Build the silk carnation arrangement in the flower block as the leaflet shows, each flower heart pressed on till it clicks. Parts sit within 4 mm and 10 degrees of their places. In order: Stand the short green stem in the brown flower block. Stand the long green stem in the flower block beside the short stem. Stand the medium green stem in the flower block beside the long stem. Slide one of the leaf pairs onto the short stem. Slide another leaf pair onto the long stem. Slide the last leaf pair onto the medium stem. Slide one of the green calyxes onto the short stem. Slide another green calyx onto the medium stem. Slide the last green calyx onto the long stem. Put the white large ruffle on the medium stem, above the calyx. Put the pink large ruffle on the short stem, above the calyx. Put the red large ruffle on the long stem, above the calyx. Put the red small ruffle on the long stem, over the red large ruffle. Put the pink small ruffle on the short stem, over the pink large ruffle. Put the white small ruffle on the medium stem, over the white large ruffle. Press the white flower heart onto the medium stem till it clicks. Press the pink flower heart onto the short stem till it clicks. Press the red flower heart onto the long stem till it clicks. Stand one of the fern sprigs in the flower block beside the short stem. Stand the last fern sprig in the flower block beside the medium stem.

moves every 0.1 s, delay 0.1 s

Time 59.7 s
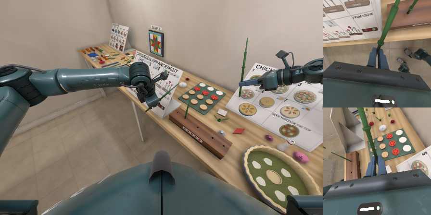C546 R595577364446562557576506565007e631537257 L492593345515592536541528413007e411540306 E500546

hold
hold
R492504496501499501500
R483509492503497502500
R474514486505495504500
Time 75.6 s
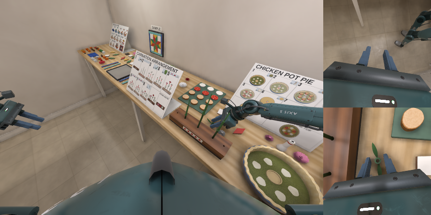C546 R572632344456587522545500589037e625545272 L359606326546587518536500407037e367541250 E500546

hold
R501500499500500500474
hold
R500500500
hold
hold
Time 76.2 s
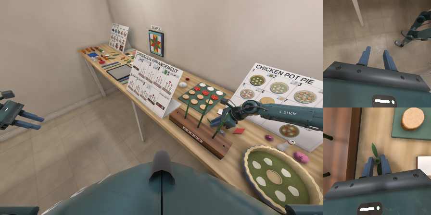C546 R572632344456587523545500589018e624545272 L359606326546587518536500407037e366541250 E500546

hold
R500500500500500500493
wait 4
R500489501500501500500
R501476502
R501463507500503500500
R501455511499506500500
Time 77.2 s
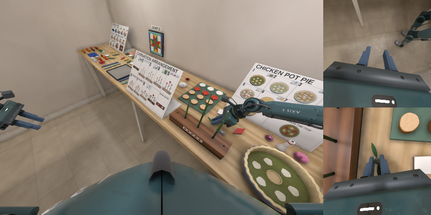C546 R572627344456587523546500589017e625543271 L359606326546587518536500407037e366541250 E500546

R501451515499508500500e501482497
R501450517500509500500e500482499
R500450518500509500500e499481500
R500451518500509500500
R501450520500509500500
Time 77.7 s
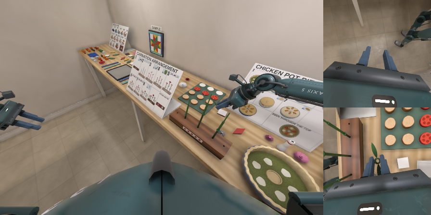C546 R573601352461587529559499581017e626534269 L359606326546587518536500407037e367541250 E500546

R501452521500509500500
R501454525500509500500
R501457530500510500500
R501462535500510500500
R501468537500509500500e477481526
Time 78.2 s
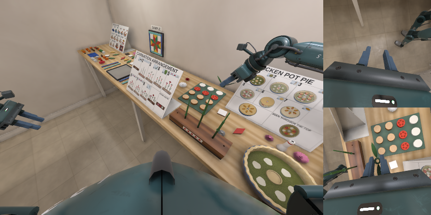C546 R574574365467587536573499569017e622525275 L359606326546587518536500407037e366541250 E500546

R501476532500507500500e479486522
R501485524501505499500
R501494512
hold
hold
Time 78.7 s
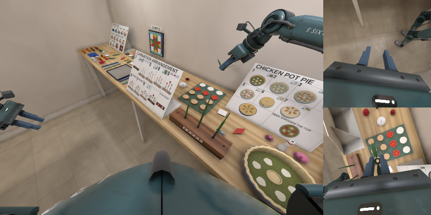C546 R574563380472587539580499560017e612520285 L359606326546587518536500407037e367541250 E500546

R500500500
hold
B500501499
B500503497
B500505495
B501506492
